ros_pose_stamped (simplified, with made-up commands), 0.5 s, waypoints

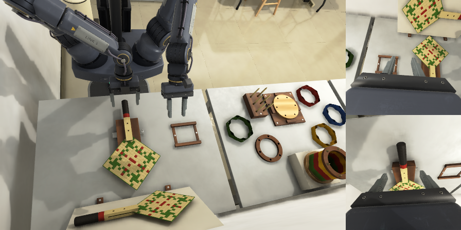R 389 -1 122, 38 0 -93, 0 100 0, 90. L 512 180 226, 64 0 -76, 0 -100 0, 44. Base. Camera 836 -40 942, -39 25 -88, 20 96 19
right_pose: {position: {x: 0.3886, y: -0.0006, z: 0.1221}, orientation: {x: 0.001, y: 0.981, z: -0.001, w: 0.192}}
right_gripper: {position: 0.0902}
left_pose: {position: {x: 0.5115, y: 0.1799, z: 0.2260}, orientation: {x: 0.939, y: 0.002, z: 0.343, w: 0.001}}
left_gripper: {position: 0.0437}
base: {forward: 0.0000, left: 0.0000, turn_left: 0.000}

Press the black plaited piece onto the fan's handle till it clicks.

right_pose: {position: {x: 0.3889, y: -0.0005, z: 0.1242}, orientation: {x: 0.001, y: 0.981, z: -0.002, w: 0.193}}
left_pose: {position: {x: 0.5113, y: 0.1800, z: 0.2260}, orientation: {x: 0.940, y: 0.002, z: 0.343, w: 0.001}}
base: {forward: 0.0002, left: 0.0000, turn_left: 0.000}
